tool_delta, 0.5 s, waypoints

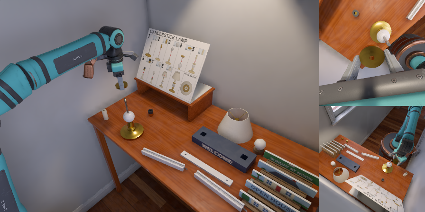R -224 544 888, 0 100 1, 21 1 -98, 57. Base. Camera 816, -5 61 79, 100 8 0

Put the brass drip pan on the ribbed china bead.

R505551523499500498490
